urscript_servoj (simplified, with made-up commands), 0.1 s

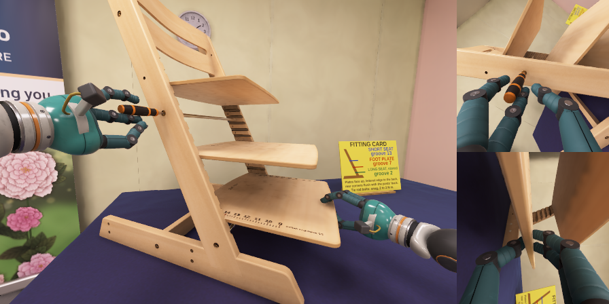R joints 47 52 -59 56 46 33 27, 685 -326 151, 90 45 2, -1 -2 100, 3, tips 0 -15 144, 12 5 145, -12 5 145. L joints 90 73 -100 120 142 48 -19, 586 143 370, 89 -45 5, -18 -46 -87, 18, tips 0 6 147, 12 -46 151, -12 -13 157. Torso joints 484. Base. Head -4 8. Camera 200 -7 362, 99 -7 -13, -7 -100 0
right: servoj([0.8178, 0.9083, -1.0348, 0.9724, 0.8027, 0.5754, 0.4640])
right: rq_move(248)
right: set_thumb([0.000, -0.015, 0.144])
right: set_index([0.012, 0.005, 0.145])
right: set_middle([-0.012, 0.005, 0.145])
left: servoj([1.5700, 1.2709, -1.7402, 2.0876, 2.4853, 0.8326, -0.3299])
left: rq_move(218)
left: set_thumb([0.000, 0.006, 0.147])
left: set_index([0.012, -0.046, 0.151])
left: set_middle([-0.012, -0.013, 0.157])
set_torso([0.484])
set_base([0.000, 0.000, 0.0000])
set_head([-0.0744, 0.1312])

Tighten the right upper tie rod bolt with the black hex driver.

right: servoj([0.8183, 0.9053, -1.0364, 0.9689, 0.8021, 0.5752, 0.4648])
right: rq_move(255)
right: set_thumb([0.000, 0.015, 0.126])
right: set_index([0.012, -0.018, 0.132])
right: set_middle([-0.012, -0.017, 0.132])
left: servoj([1.5619, 1.2902, -1.7428, 2.1119, 2.4764, 0.8369, -0.3335])
left: rq_move(211)
left: set_middle([-0.012, -0.024, 0.158])
